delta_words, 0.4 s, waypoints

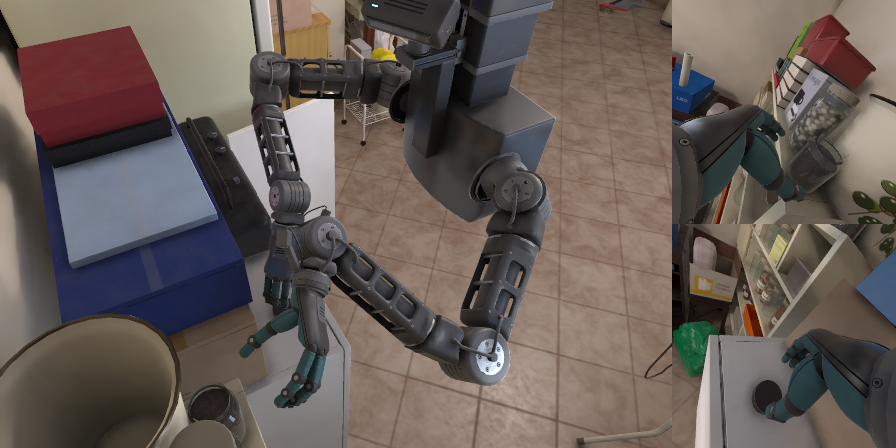R -115 938 676, 0 100 0, -24 0 -97, 70, tips 15 5 124, 21 90 126, 4 89 125, -12 90 122. L -106 672 332, -71 42 -57, -63 0 78, 82, tips 15 2 125, 21 -95 125, 4 -95 125, -12 -96 122. Base. Camera 2156, 0 73 69, 100 0 0

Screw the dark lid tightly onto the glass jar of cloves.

R right 2 down 1 tipaway 0t500500500i500501500m500501500r500500500 L right 2 down 1 near 1 cw 1 close 1t500500500i500501500m500501500r500500500 B507500501
